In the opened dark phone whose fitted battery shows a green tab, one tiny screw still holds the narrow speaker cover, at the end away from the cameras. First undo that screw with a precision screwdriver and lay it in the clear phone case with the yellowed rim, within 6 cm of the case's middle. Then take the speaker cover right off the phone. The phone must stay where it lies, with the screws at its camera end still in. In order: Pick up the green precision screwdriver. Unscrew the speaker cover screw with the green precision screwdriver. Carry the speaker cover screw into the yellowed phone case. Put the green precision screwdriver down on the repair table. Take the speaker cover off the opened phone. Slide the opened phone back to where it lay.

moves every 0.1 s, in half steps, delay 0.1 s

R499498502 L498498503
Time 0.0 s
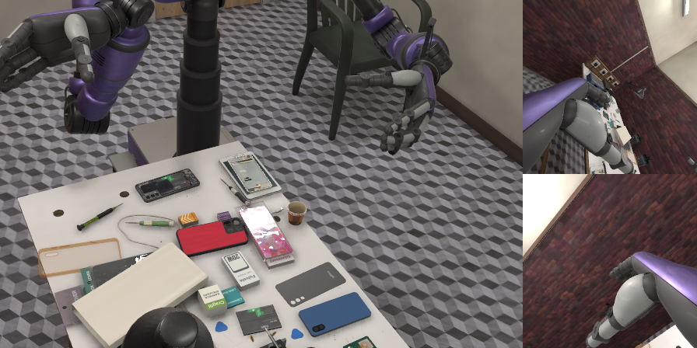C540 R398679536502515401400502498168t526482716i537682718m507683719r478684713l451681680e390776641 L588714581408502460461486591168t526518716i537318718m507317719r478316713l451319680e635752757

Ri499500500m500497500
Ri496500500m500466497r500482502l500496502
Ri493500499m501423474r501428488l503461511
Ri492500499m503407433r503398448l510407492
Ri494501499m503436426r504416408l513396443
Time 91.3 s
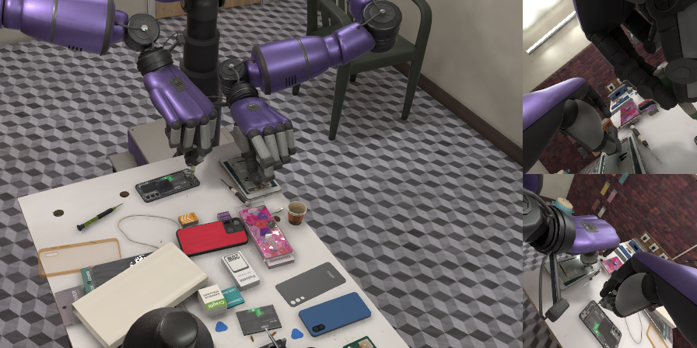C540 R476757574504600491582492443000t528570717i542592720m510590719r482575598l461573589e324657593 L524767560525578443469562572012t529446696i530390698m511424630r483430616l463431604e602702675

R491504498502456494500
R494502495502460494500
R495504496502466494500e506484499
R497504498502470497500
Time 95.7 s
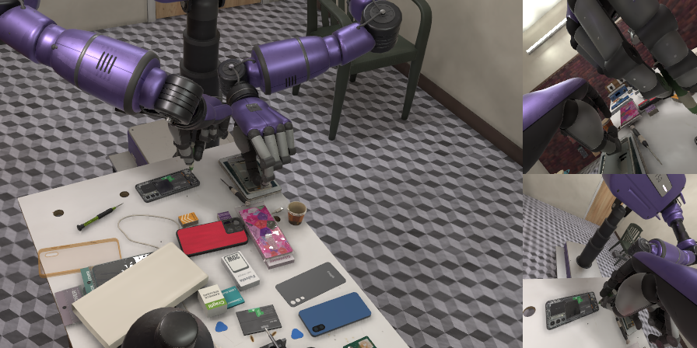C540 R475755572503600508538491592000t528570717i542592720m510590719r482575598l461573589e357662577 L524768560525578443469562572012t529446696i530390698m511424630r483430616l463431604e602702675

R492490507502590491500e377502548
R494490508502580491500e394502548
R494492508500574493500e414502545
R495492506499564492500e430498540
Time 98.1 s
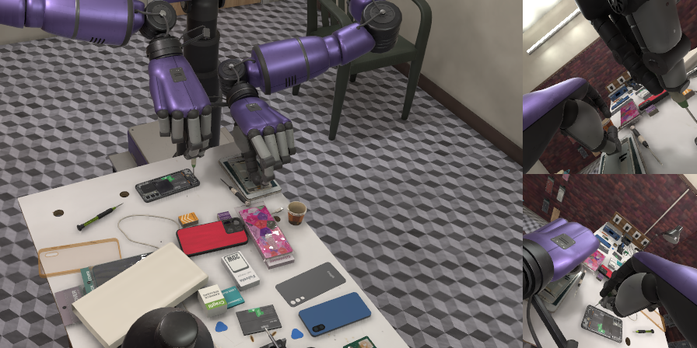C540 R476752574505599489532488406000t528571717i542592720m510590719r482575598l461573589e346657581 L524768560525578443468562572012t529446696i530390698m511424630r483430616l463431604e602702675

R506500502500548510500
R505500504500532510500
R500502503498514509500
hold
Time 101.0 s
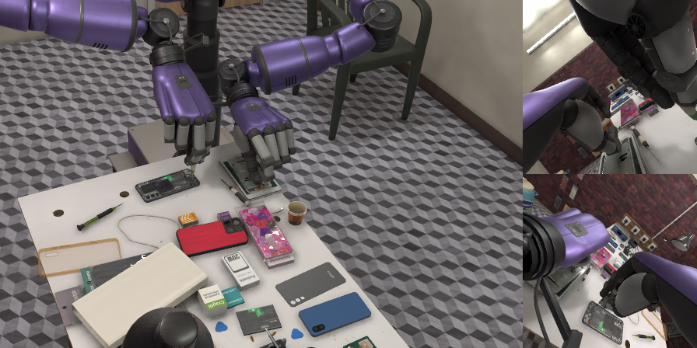C540 R476758574501599489562491422000t528571717i542592720m510590719r482575598l461573589e333657588 L524768560525578443469562572012t529446696i530390698m511424630r483430616l463431604e602702675

R490504500503442492500
R491504498502450494500
R492504497502458494500
R492504497502462494500e490488510
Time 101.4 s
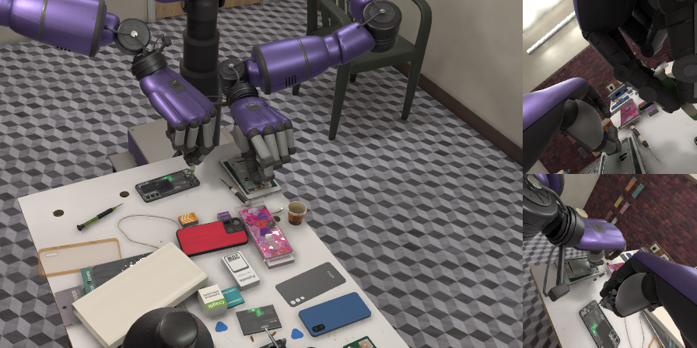C540 R476758575505600491587492452000t528571717i542592720m510590718r482575598l461573589e322656595 L524768560525578443469562572012t529446696i530390698m511424630r483430616l463431604e602702675

R492504497502466494500e502484501
R494504498501470496500e516482492
R495504496501470498500
R497504498501470498500
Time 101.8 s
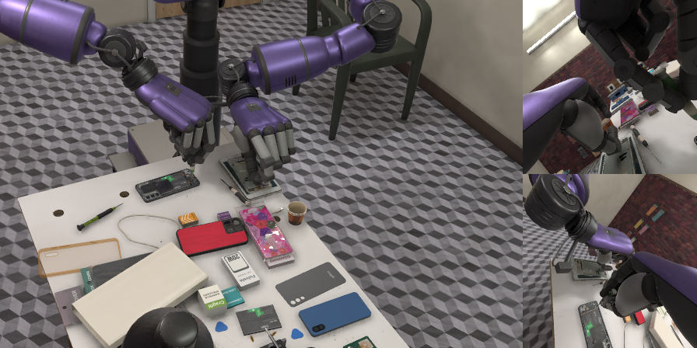C540 R475758574509599494597490479000t528571717i542592720m510590718r482575598l461573589e318652598 L524768560525578443469562572012t529446696i530390698m511424630r483430616l463431604e602702675

R497504498503472500500e522512481
R495504496502472501500e520530480
R496504499502472501500
R498504499503468500500e533530472 Le499500502
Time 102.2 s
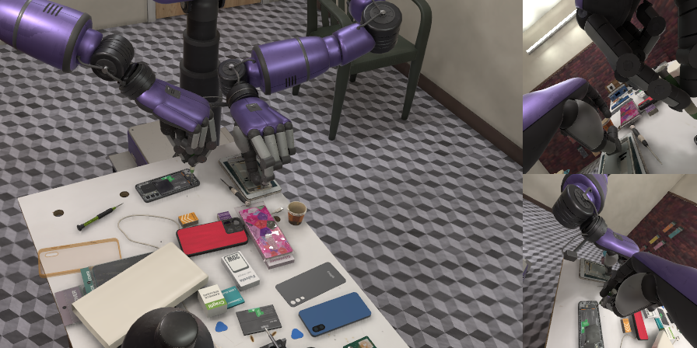C540 R474758574510599496599490503000t528571717i542592720m510590718r482575598l461573589e319654597 L524768560525579443469562572012t529446696i530390698m511424630r483430616l463431604e602702675

R498504499503462500500
R498504499501460498500
R498504499502454501500
R498504499502446501500
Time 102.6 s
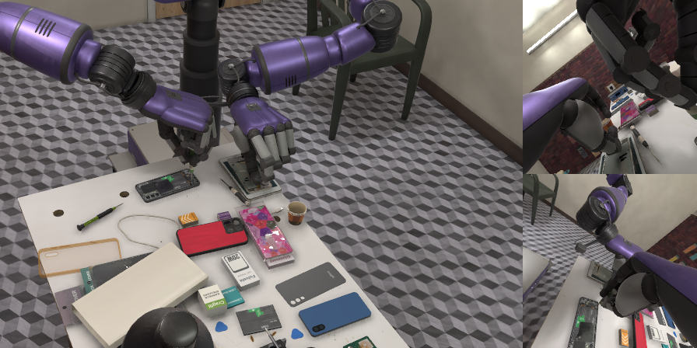C540 R474758573512599500593489535000t528571717i542592720m510590719r482575598l461573589e325660592 L524768560525578443469562572012t529446696i530390698m511424630r483430616l463431604e602702675

R502504497502442501500e595516443
R502504497502442501500
R502504497502442504500
R501504498501440506500e621512445
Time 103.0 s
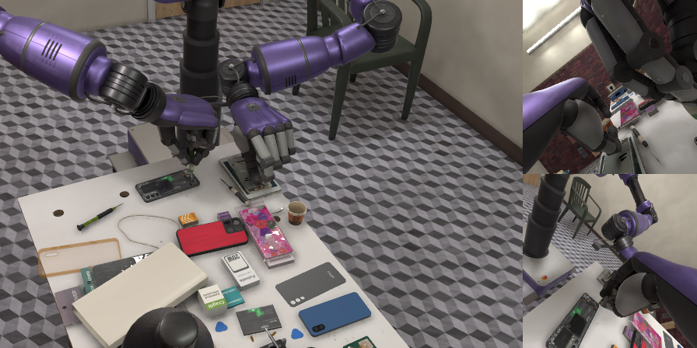C540 R474758573512599505568488572000t528571717i542592720m510590719r482575598l461573589e341663584 L524768560525578443469562572012t529446696i530390698m511424630r483430616l463431604e602702675

R504504498499440504500
R504502498498440506500e632504454
R503504500498440506500
R506504499498440506500e630504467
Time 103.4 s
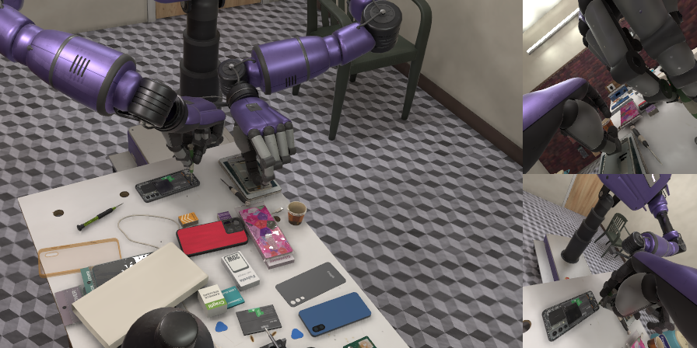C540 R474758572509599510528488595000t528571717i542592720m510590719r482575598l461573589e360663576 L524768560525578443469562572012t529446696i530390698m511424630r483430616l463431604e602701675

R504504501498440506500
R506504499497440508500e631494478
R506504502497446508500e625488483
R506502502496456505500
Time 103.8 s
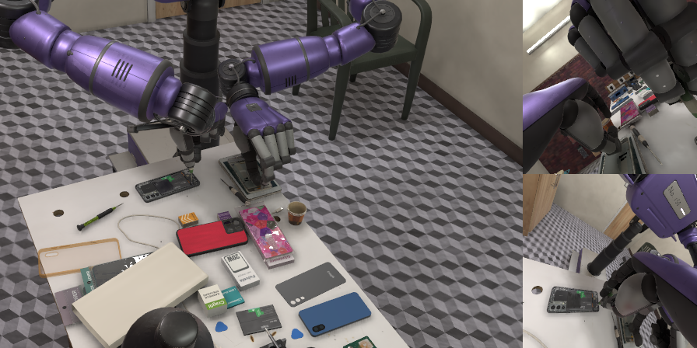C540 R475758571505599512488488599000t528571717i542592720m510590719r482575598l461573589e376662573 L524768560525578443469562572012t529446696i530390698m511424630r483430616l463431604e602702675

R502504501496466505500
R499504502498474503500e565504496
R500504503498484503500
hold
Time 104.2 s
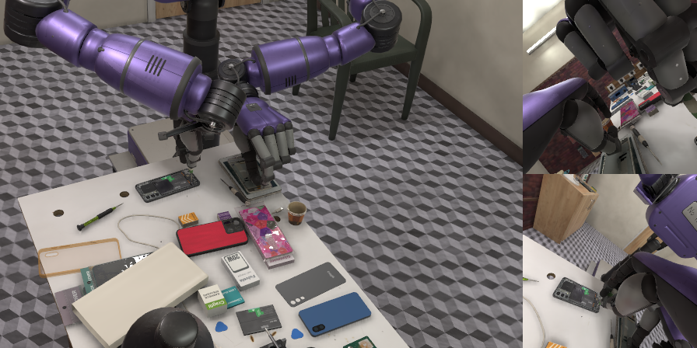C540 R475758571500599512460489591000t528571717i542592720m510590719r482575598l461573589e389659571 L524768560525578443469562572012t529446696i530390698m511424630r483430616l463431604e602702675

R499500502
R499496502
R499492502
R499488502
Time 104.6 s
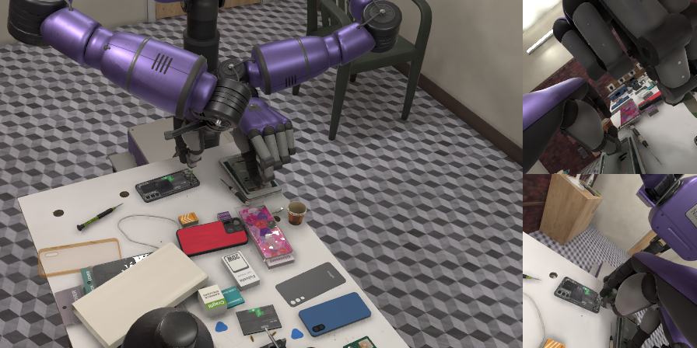C540 R475757571499599511459489591000t528571717i542592720m510590719r482575598l461573589e389659571 L524768560525578443469562572012t529446696i530390698m511424630r483430616l463431604e602702675

R499488502
hold
R498496503500510500500
R498496503500526500500
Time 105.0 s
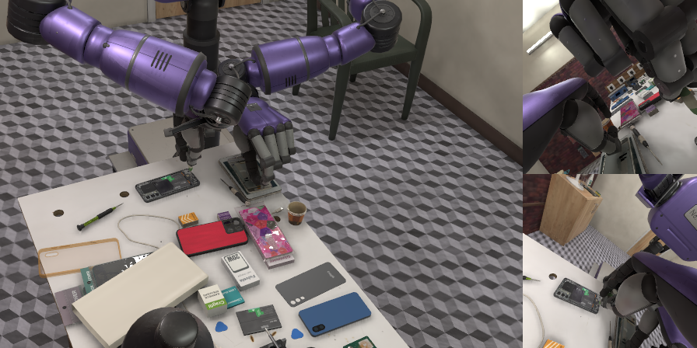C540 R475756571499599511459489591000t528571717i542592720m510590719r482575598l461573589e389658571 L524768560525578443469562572012t529446696i530390698m511424630r483430616l463431604e602702675

R495494504500542500500e474514501
R493494502501558498500
R492494504501574496500
R489494504501586496500
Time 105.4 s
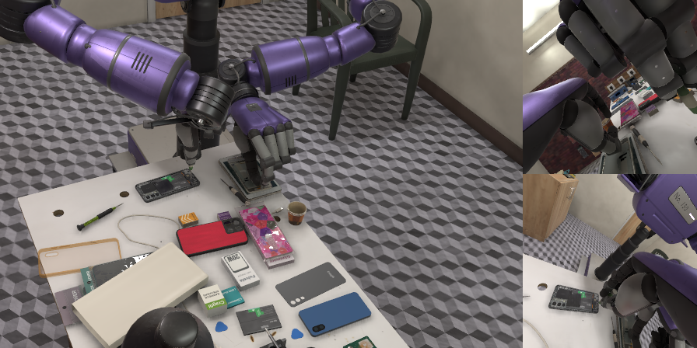C540 R475755572500599510489490599000t528571717i542592720m510590719r482575598l461573589e378659572 L524768560525578443468562572012t529446696i530390698m511424630r483430616l463431604e602702675

R491492506502590494500e377518531
R492490507502592491500e372508542
R494488508502588491500e377506548
R494490508502580491500e398508546
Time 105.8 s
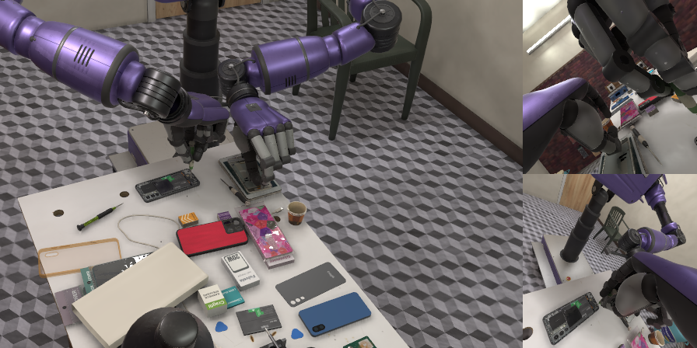C540 R475754572506600505561492579000t528571717i542592720m510590719r482575598l461573589e343658583 L524768560525578443468562572012t529446696i530390698m511424630r483430616l463431604e602702675

R494494508500574493500e411506546
R497494508500564493500e434500538
R497494508500550493500e458502526
R498492506499542494500e472498517
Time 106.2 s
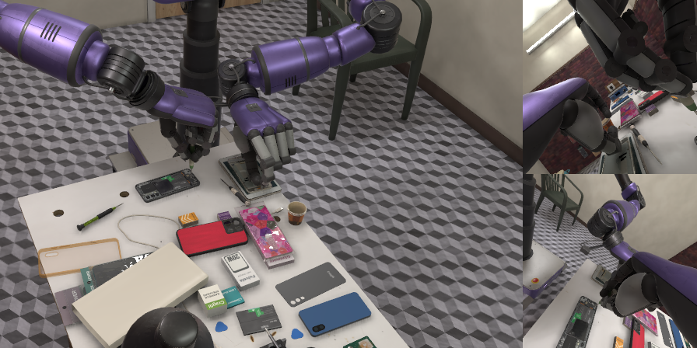C540 R475754573509600501593492537000t528571717i542592720m510590719r482575598l461573589e325656593 L524768560525578443469562572012t529446696i530390698m511424630r483430616l463431604e602701675

R497498508498540496500e482496514
R500496507498538496500e484490511
R500494507498536496500
R500496507498534499500
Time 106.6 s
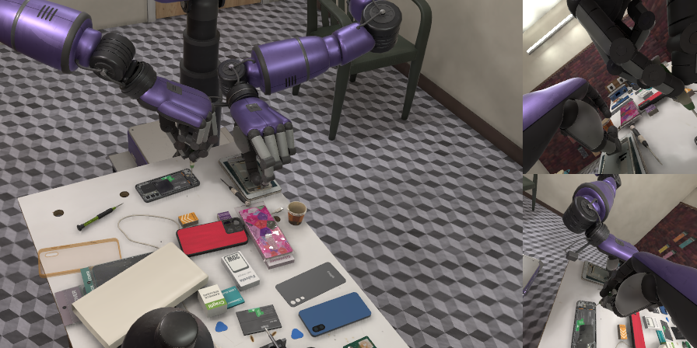C540 R475753573510599498599490510000t528571717i542592720m510590719r482575598l461573589e320655597 L524768560525578443469562572012t529446696i530390698m511424630r483430616l463431604e602702675

R501498508498534499500
R501498508498534499500
R498498509500532500500
R500500507500532500500
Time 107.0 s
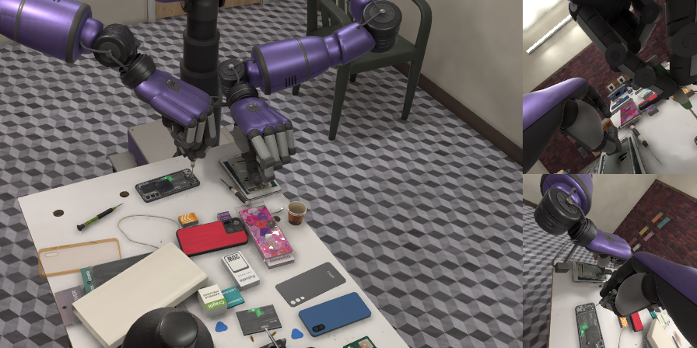C540 R475753574509599495597490478000t528571717i542592720m510590719r482575598l461573589e317654599 L524768560525578443469562572012t529446696i530390698m511424630r483430616l463431604e602702675

R504500505497536500500
R504500505497540500500
R504498505497542500500
R504498505499540502500
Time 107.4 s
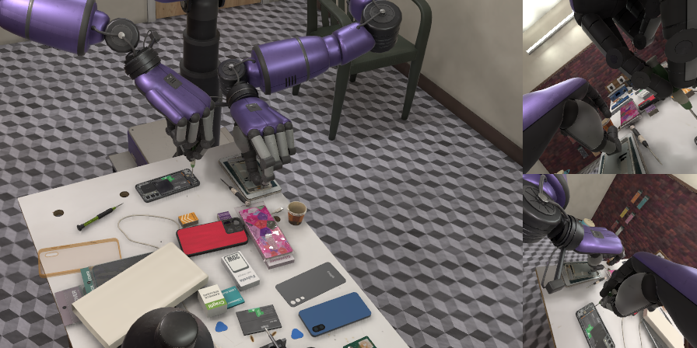C540 R475753574508599492586489450000t528571717i542592720m510590719r482575598l461573589e319658597 L524768560525578443468562572012t529446696i530390698m511424630r483430616l463431604e602702675

R504500505500544503500e571496451
R505500504499554504500
R506500505499562504500
R508500503498564506500
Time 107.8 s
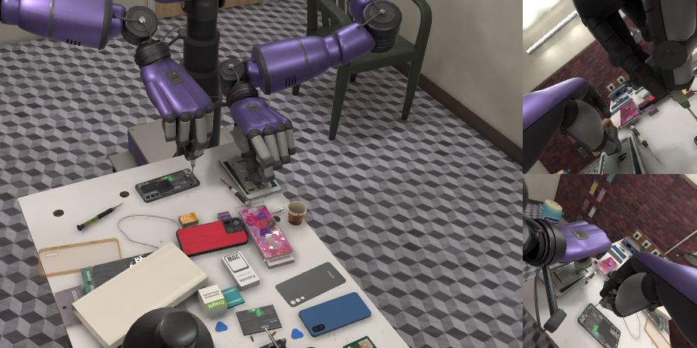C540 R476753574507599491565488424000t528571717i542592720m510590719r482575598l461573589e328658591 L524768560525578443469562572012t529446696i530390698m511424630r483430616l463431604e602702675

R508502503500564507500e658496428
R508502503500560507500e657494440
R505502504500546510500
R503500502500530510500
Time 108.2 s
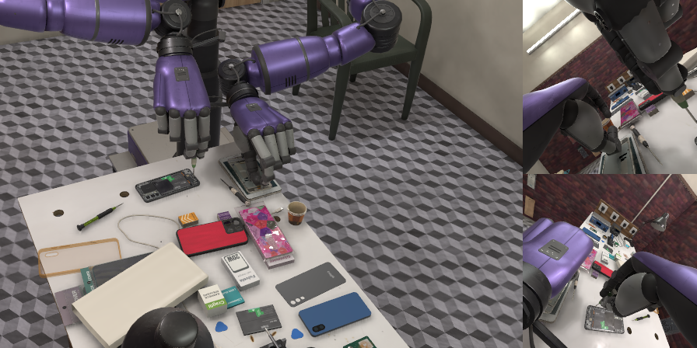C540 R477753574503599489520489403000t528571717i542592720m510590719r482575598l461573589e354658578 L524768560525578443468562572012t529446696i530390698m511424630r483430616l463431604e602702675

hold
hold
hold
hold
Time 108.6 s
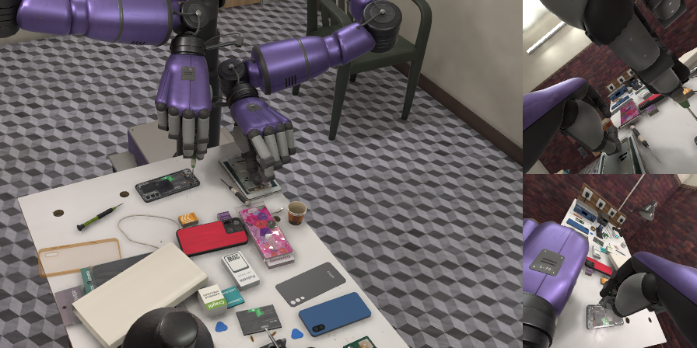C540 R477753574498599489507489401000t528571717i542592720m510590719r482575598l461573589e365658575 L524768560525578443469562572012t529446696i530390698m511424630r483430616l463431604e602702675

hold
R499506502
R497512500500502500500
R499516502
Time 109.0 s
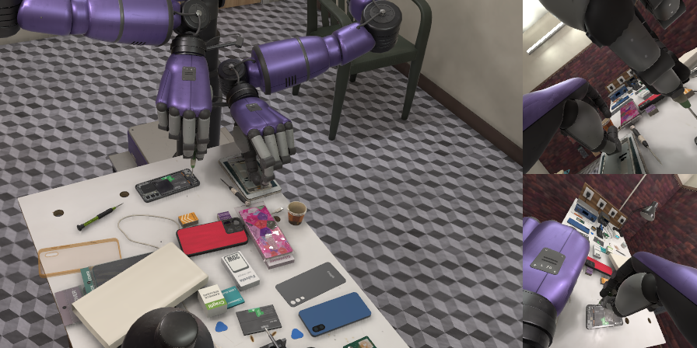C540 R477753574497599489508489401000t528571717i542592720m510590719r482575598l461573589e365658575 L524768560525578443469562572012t529446696i530390698m511424630r483430616l463431604e602702675

R499516502
R498512503
R499506504
R500504503
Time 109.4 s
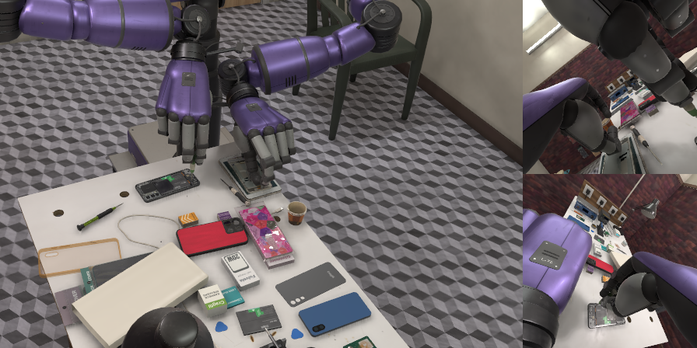C540 R477757574497599489507489401000t528571717i542592720m510590719r482575598l461573589e365661575 L524768560525578443469562572012t529446696i530390698m511424630r483430616l463431604e602702675

R500504503
R499504502
R498506503
hold
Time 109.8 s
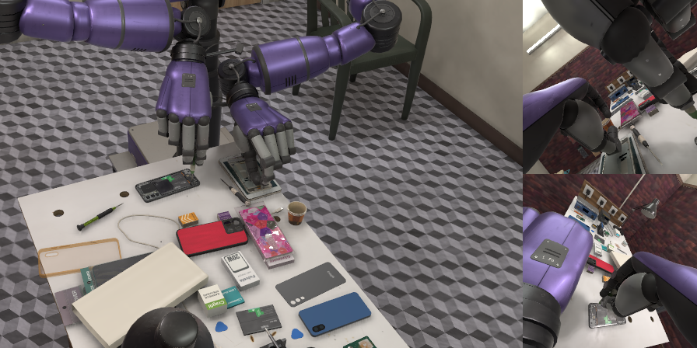C540 R477758574497599489507489401000t528571717i542592720m510590719r482575598l461573589e366661575 L524768560525578443469562572012t529446696i530390698m511424630r483430616l463431604e602702675

hold
R499506502
hold
R498506503500498500500
R498506503500490500500e490500503
R498506503502482501500e475498506
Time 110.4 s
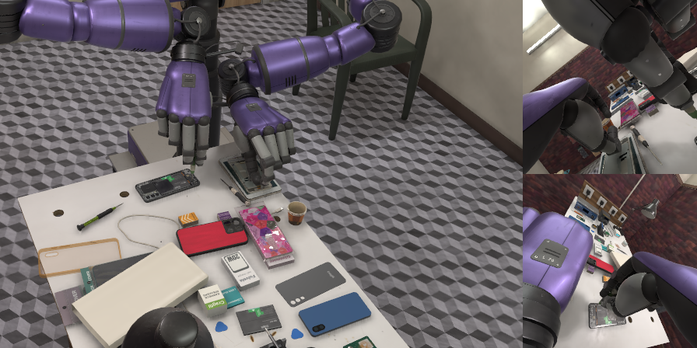C540 R477758574498599489507489401000t528571717i542592720m510590719r482575598l461573589e365661575 L524768560525578443468562572012t529446696i530390698m511424630r483430616l463431604e602702675

R495504504502472501500
R492504504501462498500
R492504504502452497500e402498534
R492504504501444496500e389500545
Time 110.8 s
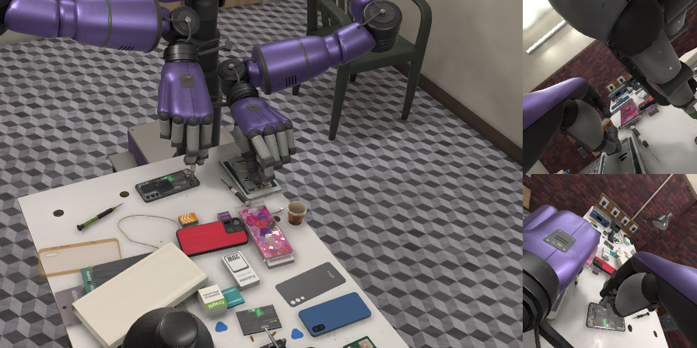C540 R477758574499599489533490406000t528571717i542592720m510590719r482575598l461573589e350659580 L524768560525578443469562572012t529446696i530390698m511424630r483430616l463431604e602702675

R490504503501440496500e386502552
R489504502502440494500e394502556
R490504500504442495500
R490504500502444494500
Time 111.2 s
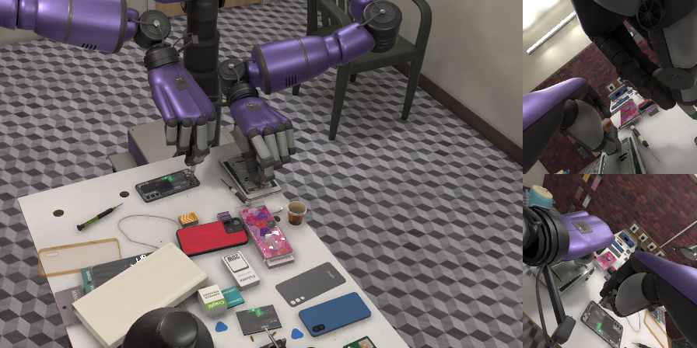C540 R476758574502599489567491427000t528571717i542592720m510590719r482575598l461573589e333657588 L524768560525578443469562572012t529446696i530390698m511424630r483430616l463431604e602702675

R491504498503452492500
R491504498503458492500
R492504497502460494500e491486508 Le499506504
R494504495501466496500
